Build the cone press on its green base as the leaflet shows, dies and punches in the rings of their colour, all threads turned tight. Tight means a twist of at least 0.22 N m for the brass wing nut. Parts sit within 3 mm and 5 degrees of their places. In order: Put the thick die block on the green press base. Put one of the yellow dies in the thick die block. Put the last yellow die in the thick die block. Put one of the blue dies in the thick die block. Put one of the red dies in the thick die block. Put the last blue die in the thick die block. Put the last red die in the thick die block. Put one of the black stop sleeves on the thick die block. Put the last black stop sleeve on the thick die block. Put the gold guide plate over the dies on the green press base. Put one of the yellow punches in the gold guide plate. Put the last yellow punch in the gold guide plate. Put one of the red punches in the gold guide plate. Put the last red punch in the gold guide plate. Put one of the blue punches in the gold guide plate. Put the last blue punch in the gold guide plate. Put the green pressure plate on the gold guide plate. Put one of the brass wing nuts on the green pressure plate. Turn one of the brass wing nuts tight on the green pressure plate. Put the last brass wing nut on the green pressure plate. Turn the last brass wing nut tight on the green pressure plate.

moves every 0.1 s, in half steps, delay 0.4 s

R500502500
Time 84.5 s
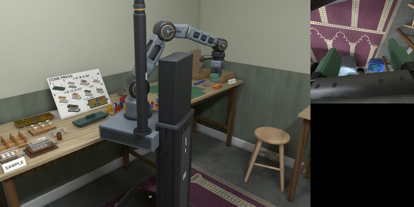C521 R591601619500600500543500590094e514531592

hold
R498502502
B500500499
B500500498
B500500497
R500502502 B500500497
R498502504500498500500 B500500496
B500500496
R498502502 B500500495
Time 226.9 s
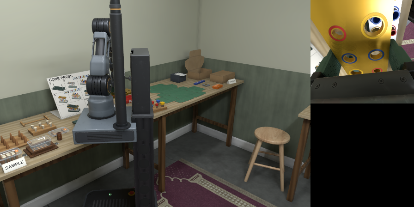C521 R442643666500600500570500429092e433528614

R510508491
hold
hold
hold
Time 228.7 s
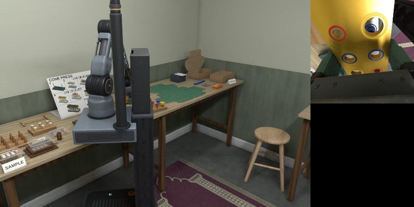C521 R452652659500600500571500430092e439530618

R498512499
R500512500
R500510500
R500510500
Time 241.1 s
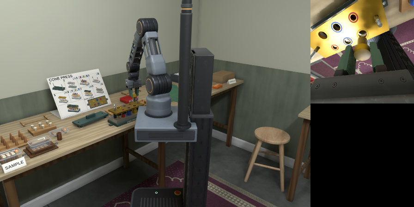C521 R465643663500600500588500547031e491529617

R500502500
hold
R500506500
R500510500
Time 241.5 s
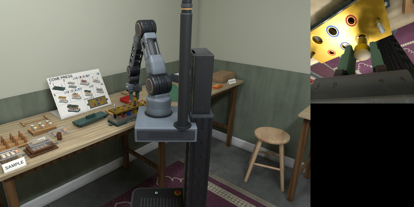C521 R466648663500600500588500547031e489531620

R500512500
R501512498
R501514498
R500514500
R497514501
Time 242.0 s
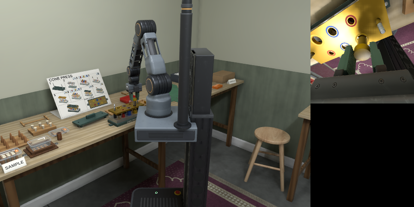C521 R466649663500600500588500547031e489531620

R500512500
R500514500
R500514500
R500514500
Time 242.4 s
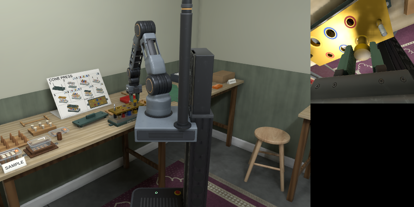C521 R466651663500600500588500547031e488532622

R500512500
R500514500
R500514500
R500514500
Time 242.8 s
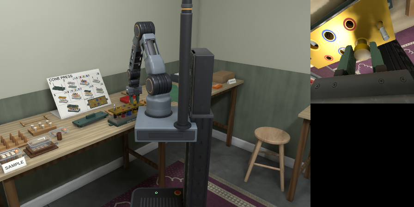C521 R466654663500600500588500547031e487533624

R500512500
R500514500
R500514500
hold
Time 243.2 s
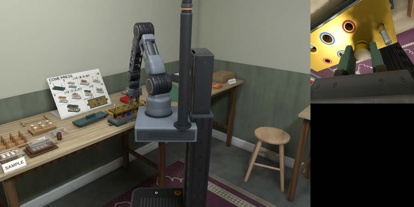C521 R466656663500600500588500547031e486535626

hold
R500504500500500500511
R500502500
hold
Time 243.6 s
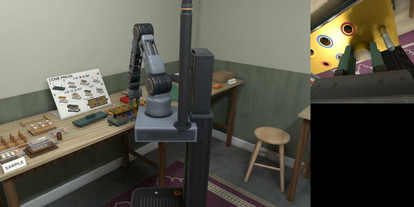C521 R466659663500600500588500547031e485536627

hold
hold
hold
R500498500
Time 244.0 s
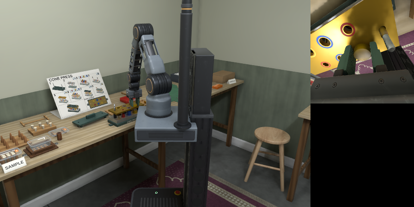C521 R466659663500600500588500547036e485536627

R500486500
R500472500
R504454501
R510442508500498500500
R531434528
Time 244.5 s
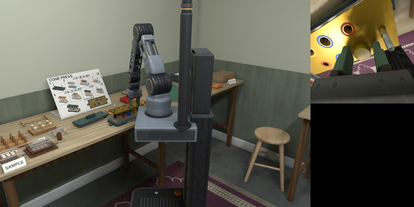C521 R466658663500600500588500547042e486536627

R553438548500496500500
R578464568
R592496581500496500500
R599524587499494497500
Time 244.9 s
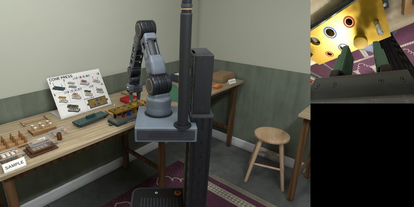C521 R468646665500600500588500548042e491530619

R599538587501494498500
R598550583501494498500
R595558580501494498500
R588564575
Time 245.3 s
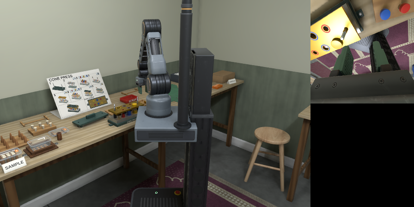C521 R483642679499600500586501550042e497530622

R576564567500496500500
R557556550
R537544534
R517526517503500499500
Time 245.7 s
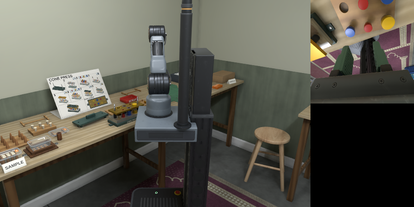C521 R503651696500600499584500554042e505539637

hold
hold
hold
R497518501
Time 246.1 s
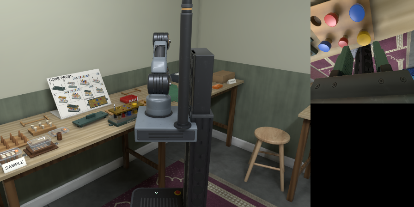C521 R514661706500600499583501555042e511551648

R497534501
R497544501
R500542500
R500534500
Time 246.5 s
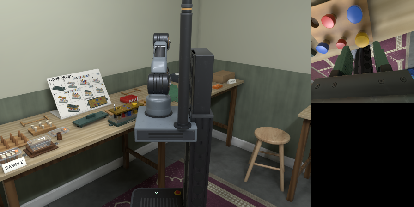C521 R514662706500600500583500555042e511551648

R500526500
hold
R500506500
hold
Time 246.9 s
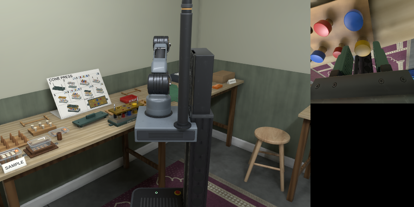C521 R514670706500600500583500555042e511557652

hold
R500502500500500500460
R500502500500500500460
R500502500500500500460
hold
R500502500500500500460
